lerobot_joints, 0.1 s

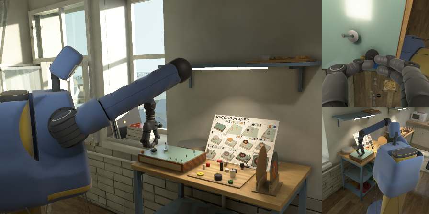R joints 115 6 -106 110 -70 18 -13, 603 154 98, 0 0 -100, -89 -46 0, 3, tips 0 -14 159, 15 7 158, -15 14 161. Torso joints 603. Base. Camera -72 -1486 623, 41 90 -15, 91 -42 -3
{"j1.pos": 114.7, "j2.pos": 5.9, "j3.pos": -105.6, "j4.pos": 110.3, "j5.pos": -69.8, "j6.pos": 18.3, "j7.pos": -13.2, "grip.pos": 2, "thumb_x.pos": 0.0, "thumb_y.pos": -14.5, "thumb_z.pos": 158.6, "index_x.pos": 15.2, "index_y.pos": 6.9, "index_z.pos": 158.1, "middle_x.pos": -15.2, "middle_y.pos": 14.4, "middle_z.pos": 160.6, "t1.pos": 602.8, "forward.pos": 0.0, "left.pos": 0.0, "turn_left.pos": 0.0}

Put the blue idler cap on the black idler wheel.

{"j1.pos": 114.6, "j2.pos": 6.2, "j3.pos": -105.9, "j4.pos": 109.9, "j5.pos": -69.8, "j6.pos": 18.3, "j7.pos": -13.9, "grip.pos": 0, "thumb_x.pos": 0.0, "thumb_y.pos": -11.4, "thumb_z.pos": 156.5, "index_x.pos": 15.2, "index_y.pos": 6.7, "index_z.pos": 158.2, "middle_x.pos": -15.2, "middle_y.pos": 8.8, "middle_z.pos": 157.9, "t1.pos": 602.8, "forward.pos": 0.0, "left.pos": 0.0, "turn_left.pos": 0.0}
